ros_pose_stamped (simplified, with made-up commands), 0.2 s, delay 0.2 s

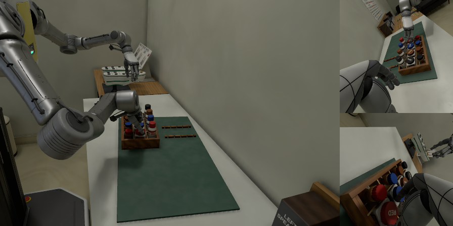R 534 -121 95, 44 -1 -90, 0 100 -2, 34, tips 13 16 134, 17 85 135, 6 47 80, -11 44 71. L 573 309 211, 0 0 -100, -34 94 0, 60, tips 12 -13 134, 26 -89 136, 7 -89 135, -11 -44 71. Base. Camera 310 -1050 636, 33 84 -43, 94 -34 7
right_pose: {position: {x: 0.5339, y: -0.1214, z: 0.0949}, orientation: {x: -0.002, y: 0.975, z: -0.008, w: 0.224}}
right_gripper: {position: 0.0339}
right_thumb: {thumb_x: 0.0129, thumb_y: 0.0161, thumb_z: 0.1341}
right_index: {index_x: 0.0167, index_y: 0.0850, index_z: 0.1351}
right_middle: {middle_x: 0.0062, middle_y: 0.0473, middle_z: 0.0798}
right_ring: {ring_x: -0.0108, ring_y: 0.0436, ring_z: 0.0712}
left_pose: {position: {x: 0.5731, y: 0.3092, z: 0.2114}, orientation: {x: 0.173, y: -0.985, z: -0.001, w: 0.001}}
left_gripper: {position: 0.0597}
left_thumb: {thumb_x: 0.0124, thumb_y: -0.0130, thumb_z: 0.1337}
left_index: {index_x: 0.0256, index_y: -0.0891, index_z: 0.1356}
left_middle: {middle_x: 0.0069, middle_y: -0.0886, middle_z: 0.1351}
left_ring: {ring_x: -0.0111, ring_y: -0.0439, ring_z: 0.0715}
base: {forward: 0.0000, left: 0.0000, turn_left: 0.000}

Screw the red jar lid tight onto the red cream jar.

right_pose: {position: {x: 0.5345, y: -0.1267, z: 0.0963}, orientation: {x: -0.272, y: 0.938, z: 0.059, w: 0.207}}
right_gripper: {position: 0.0342}
right_thumb: {thumb_x: 0.0130, thumb_y: 0.0155, thumb_z: 0.1340}
right_index: {index_x: 0.0167, index_y: 0.0851, index_z: 0.1351}
right_ring: {ring_x: -0.0108, ring_y: 0.0438, ring_z: 0.0710}
left_pose: {position: {x: 0.5730, y: 0.3096, z: 0.2113}, orientation: {x: 0.172, y: -0.985, z: 0.000, w: 0.001}}
left_gripper: {position: 0.0598}
left_thumb: {thumb_x: 0.0127, thumb_y: -0.0129, thumb_z: 0.1337}
left_index: {index_x: 0.0255, index_y: -0.0894, index_z: 0.1353}
left_middle: {middle_x: 0.0066, middle_y: -0.0889, middle_z: 0.1348}
left_ring: {ring_x: -0.0111, ring_y: -0.0439, ring_z: 0.0716}
base: {forward: 0.0000, left: -0.0001, turn_left: 0.000}
